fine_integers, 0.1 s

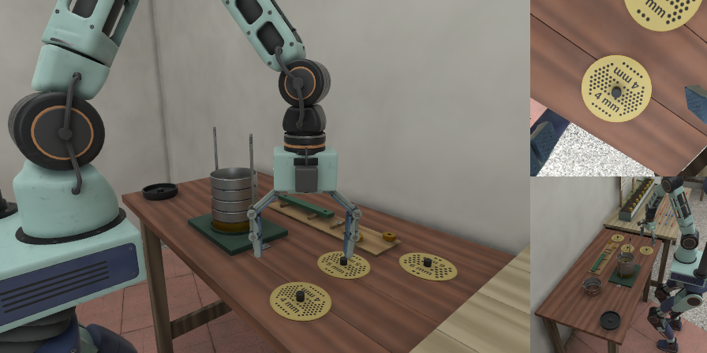R 331 -201 92, 0 1 -100, 76 -65 0, 138. Base. Camera -24 -561 373, 59 76 -27, 79 -62 -2
33111,-20137,9192,-28487,-13160,-69,13800,0,0,0

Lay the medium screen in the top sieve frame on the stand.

33121,-20116,8992,-28544,-13182,-66,13800,4,17,0
